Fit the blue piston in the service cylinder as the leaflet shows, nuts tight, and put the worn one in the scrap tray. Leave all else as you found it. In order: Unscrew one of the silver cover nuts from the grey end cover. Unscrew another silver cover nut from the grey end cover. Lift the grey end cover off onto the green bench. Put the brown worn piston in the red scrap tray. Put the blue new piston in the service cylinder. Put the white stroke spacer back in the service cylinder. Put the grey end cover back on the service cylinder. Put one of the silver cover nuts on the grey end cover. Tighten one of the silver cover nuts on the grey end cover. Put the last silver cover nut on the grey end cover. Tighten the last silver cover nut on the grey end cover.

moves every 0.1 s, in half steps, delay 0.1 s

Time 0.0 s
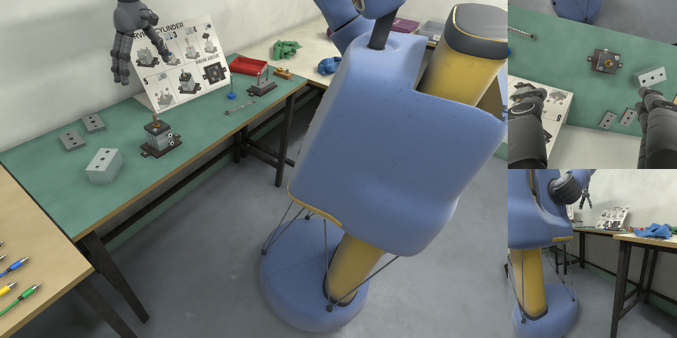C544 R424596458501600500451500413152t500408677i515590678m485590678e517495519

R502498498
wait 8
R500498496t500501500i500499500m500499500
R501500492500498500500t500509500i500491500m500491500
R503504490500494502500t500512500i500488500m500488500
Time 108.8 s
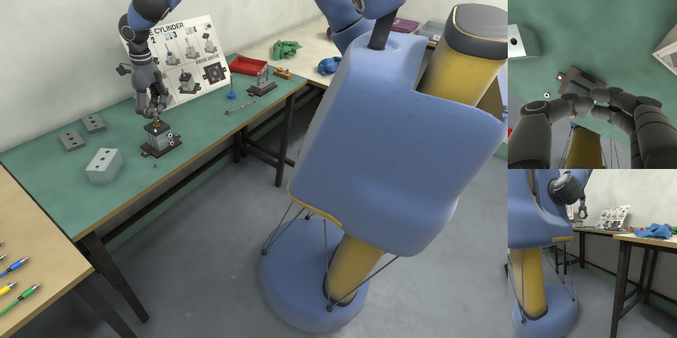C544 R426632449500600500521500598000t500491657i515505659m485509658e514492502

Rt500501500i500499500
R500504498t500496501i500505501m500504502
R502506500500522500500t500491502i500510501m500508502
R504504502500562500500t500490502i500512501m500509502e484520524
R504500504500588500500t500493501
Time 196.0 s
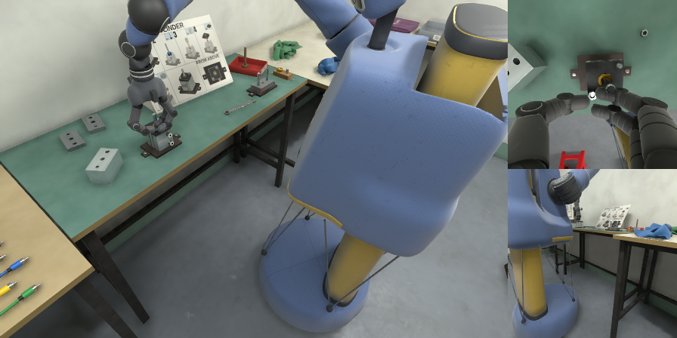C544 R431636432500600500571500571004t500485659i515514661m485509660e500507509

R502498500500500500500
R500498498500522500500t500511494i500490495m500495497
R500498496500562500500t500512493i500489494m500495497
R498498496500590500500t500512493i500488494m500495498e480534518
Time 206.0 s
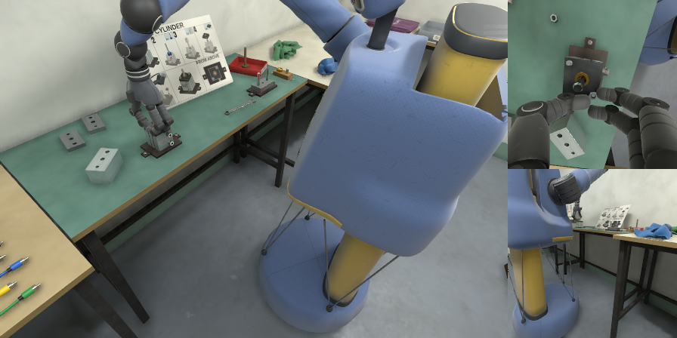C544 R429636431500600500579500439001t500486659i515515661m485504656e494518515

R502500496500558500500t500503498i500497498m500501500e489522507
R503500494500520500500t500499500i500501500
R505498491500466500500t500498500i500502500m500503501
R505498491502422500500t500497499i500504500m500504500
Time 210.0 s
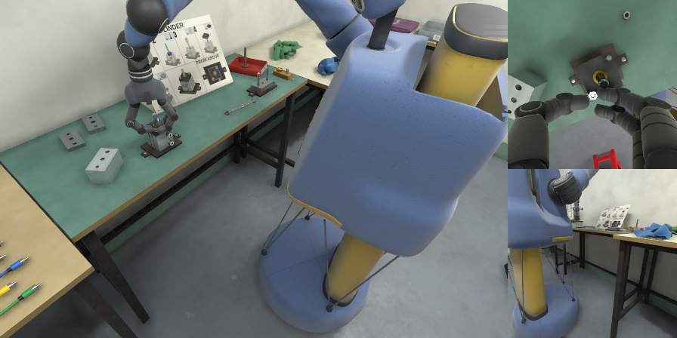C544 R431636431500600500586500551007t500485658i515515660m485513660e501506507

R502498500t500499500i500500499m500495500
R502498498498498500500t500503497i500496497m500498498
Rt500507494i500493495m500496496
R500498498500508500500t500508495m500496496
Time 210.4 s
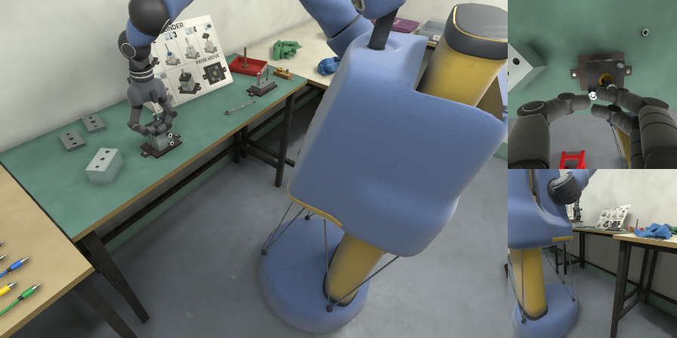C544 R431636431500600500571500571003t500486659i515514660m485508660e503504506

R500498496500542500500m500497498e490514505
R497498494500578500500t500508495i500491496m500497499
R498498496500594500500t500509495i500490496
R498500496500598500500t500510494i500489495m500497499
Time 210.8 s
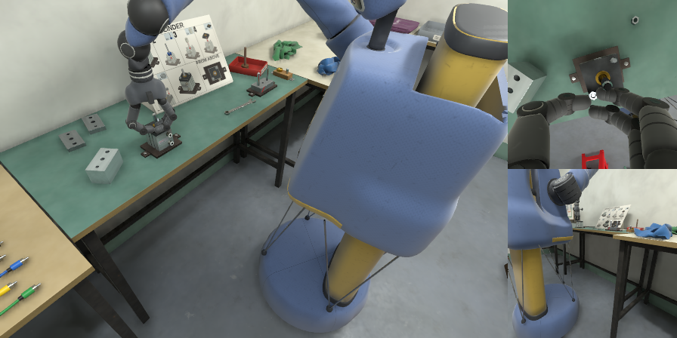C544 R431636431500600500589500546001t500487658i515515660m485505656e501507508

R498500496500600500500t500511493i500488494e476536521
R498500498500598500500
R498500498500598500500t500512493i500487494m500498500
R498500498500598500500e478540518
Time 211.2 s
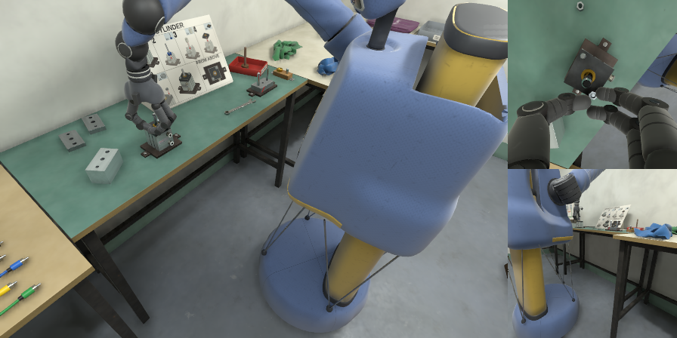C544 R429636431500600500596500473000t500486659i515514660m485502655e496514513

R500500500500598500500
R500502500500592500500t500509495i500491496
R502502498500560498500t500503498i500497498m500500499e487524511
R504500496500518500500t500499500i500501500m500501500
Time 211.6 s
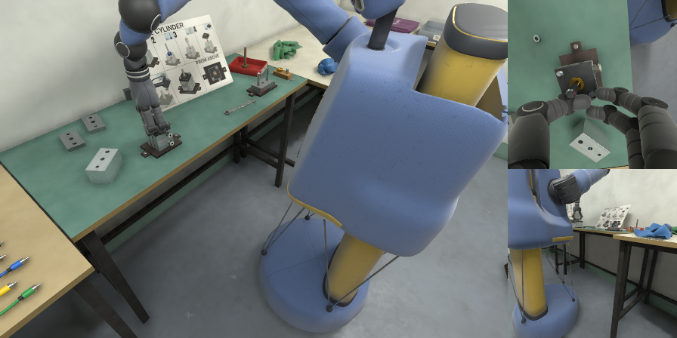C544 R428636432500600500554500416000t500486659i515514661m485501656e492522517

R505500493500466500500t500498500i500502500m500503500
R507498491500422500500t500497500i500504500m500504500
R507498493500404500500t500496499i500505500m500505500e516468480
R506498495500400500500t500496499m500510502
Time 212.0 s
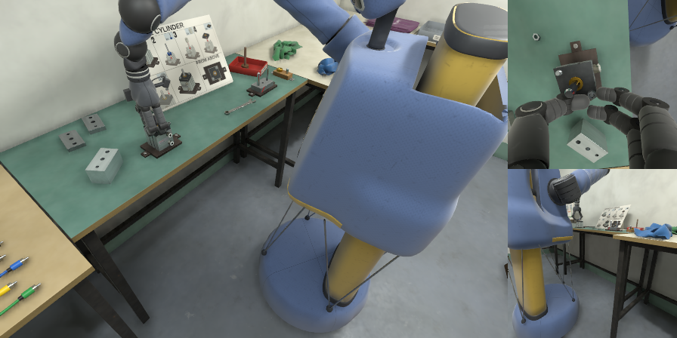C544 R429636431500600500569500428003t500484659i515516661m485503656e493520516

R506496495500402500500t500498499i500500499m500510503
R506496497500400502500m500509503
R506498501500402502500t500501500m500505502e522466482
R508498501500402500500t500506500i500496500m500498502
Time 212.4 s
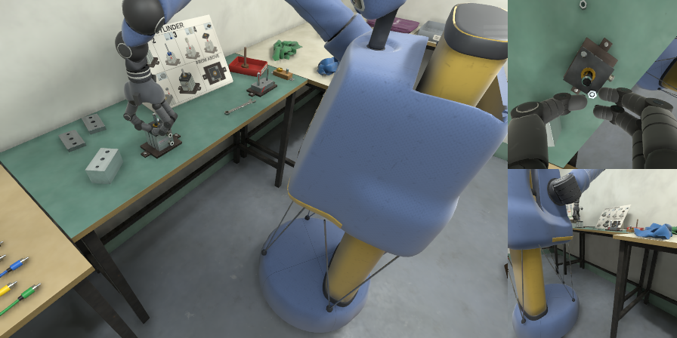C544 R430636431500600500600500496013t500481658i515518660m485513658e497512511

R506498501500402500500i500495500
R504498502500408500500t500505500m500496501
R504500500500444500500t500501500i500499500m500495500e512480485
Rt500498500i500500499m500495500
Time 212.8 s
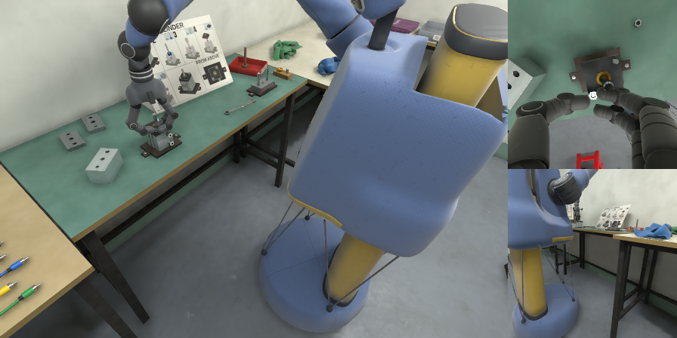C544 R431636431500600500576500565006t500485659i515515661m485512660e502505506

Rt500501499i500498499m500499499
Rt500506497i500494497m500497497
R502498498500506500500t500510494i500490495m500495495
R500498496500542500500
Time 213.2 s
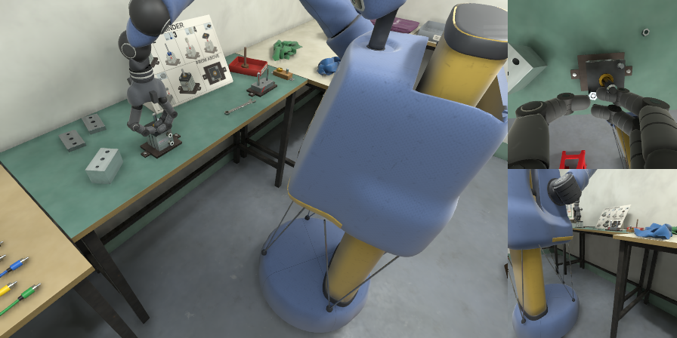C544 R431636431500600500571500571003t500486658i515515660m485508659e503504505

R498498496500580500500t500508495i500491496m500498499
R498498496500594500500t500508495i500490495m500499500
R498498496500598500500t500510494i500489495m500499500e476538523
R498498496500598500500i500489494m500498499
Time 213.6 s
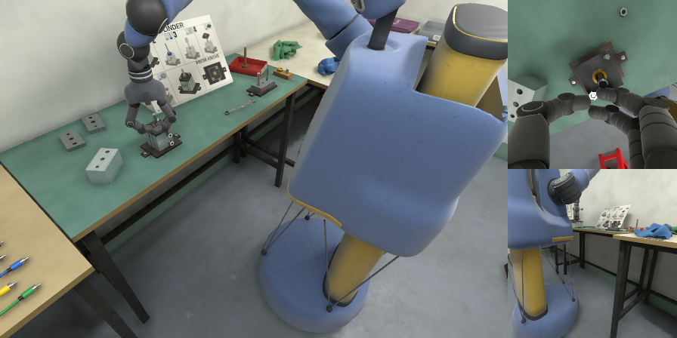C544 R430636431500600500596500529001t500486658i515515660m485504656e499509509

R498498498500598500500t500512493i500488494m500497499e476538521
R498500498500600500500i500487494
R498500500500600500500m500498500e480538520
R500500500498598500500
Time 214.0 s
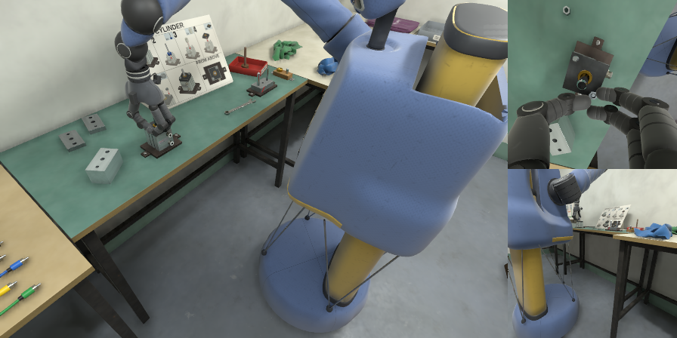C544 R429636431500600500590500455000t500486658i515515661m485502655e495517514

R500500500500590500500t500509495i500490495
R502500498500560498500t500503498i500497498
R504500496500518500500t500499500i500501500m500501500
R505498493500466500500t500498500i500502500m500502500e505486491
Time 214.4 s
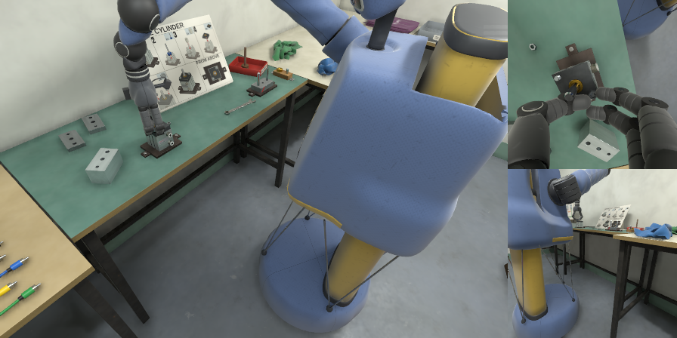C544 R428636432500600500547500412000t500486659i515514661m485501655e492523518

R507498491502422500500t500497500i500504500m500504500
R507496491500404500500t500496500i500505500m500505500
R506498495500402500500t500496500i500503500m500510502e516468484
R506498499500400502500t500498499i500500499m500510503
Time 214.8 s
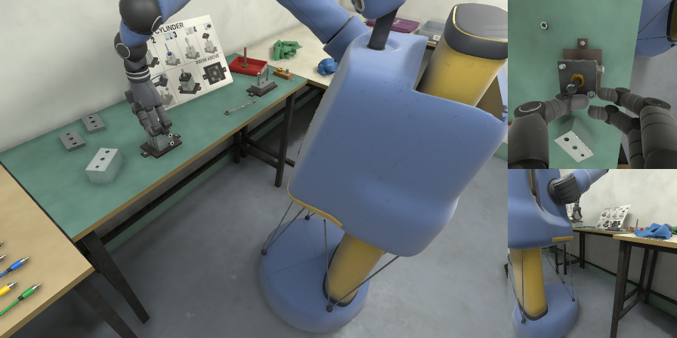C544 R429636431500600500582500443006t500483659i515517661m485505655e494518515

R508496499500400502500m500509503
R506496499500404500500t500501500m500506503e520468480
R506498499500402500500t500506500i500496500m500498502
R506498501500402500500i500495500
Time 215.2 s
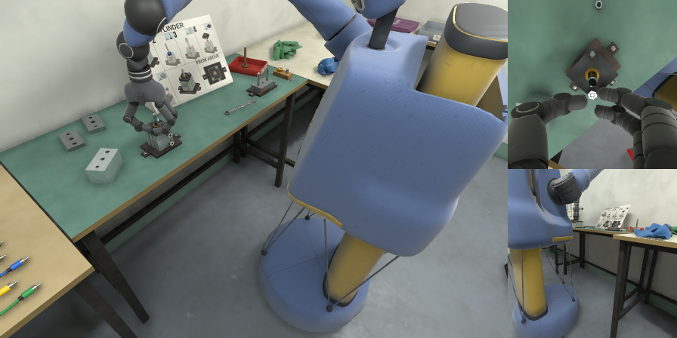C544 R430636431500600500599500516013t500481658i515518660m485515659e498510510

R506500503500408500500t500505500i500495500
R504498500500446500500t500504500i500495500m500495500
R502498500500482500500t500499499i500499499m500495500
Rt500500499i500498499m500499500
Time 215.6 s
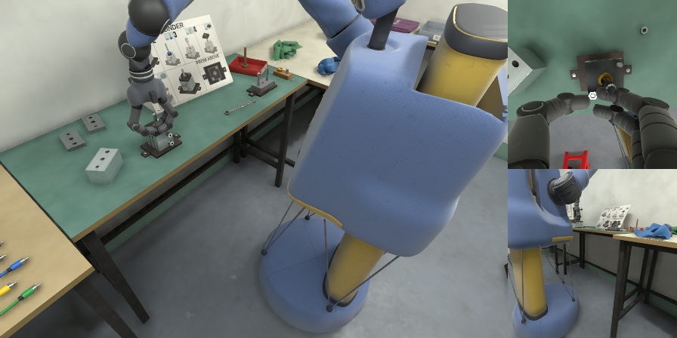C544 R431636431500600500572500570005t500485659i515515661m485511660e502504506

Rt500504497i500495497m500499499
R502498498500506502500t500509495i500492496m500496497
R500498496500542500500t500508496i500493496m500497497e491514507
R497498494500578500500t500506497i500493497m500498499
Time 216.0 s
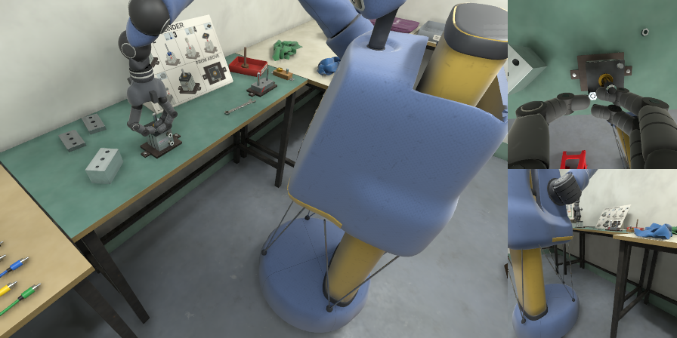C544 R431636431500600500572500569004t500485659i515515661m485508659e502504507

R497500494500596500500t500507496i500492496m500499500
R498500496498600500500t500508495i500491495e474540523
R498500496498598500500t500509495i500490495m500498499
R498500496500598500500t500510493i500489494m500497498
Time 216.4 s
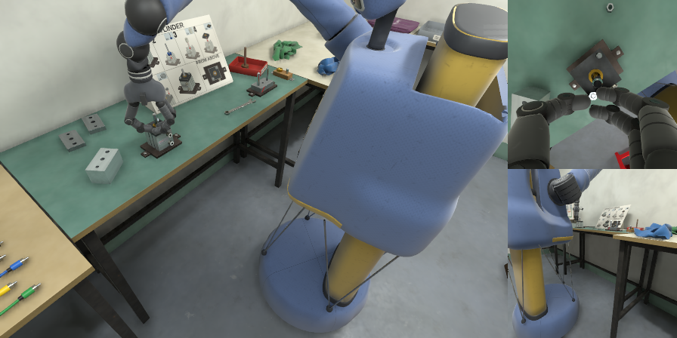C544 R430636431500600500599500511002t500486659i515515661m485506658e498511511

R498500498500598498500t500512493i500488494m500497498
R498500498500600498500t500512492m500497498e478538518
R498500498500598500500
R500500498500592500500t500509494i500491495
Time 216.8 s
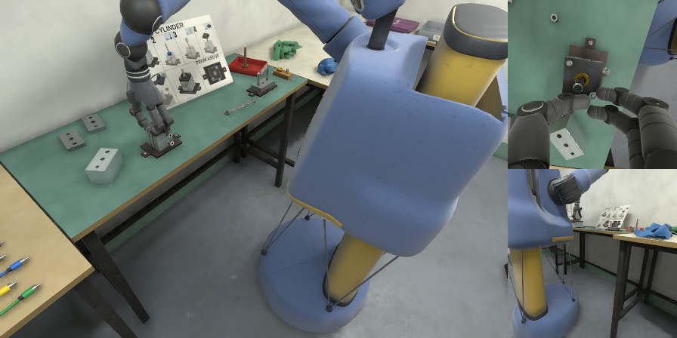C544 R429636432500600500580500440000t500486659i515515661m485503656e494519515

R502500496500560500500t500503498i500497498m500501500
R501500494500518500500t500499500i500501500m500502501
R503498492500466500500t500498500i500502500m500503501e505488491
R505498491500422500500t500497500i500504501m500504501e514470482
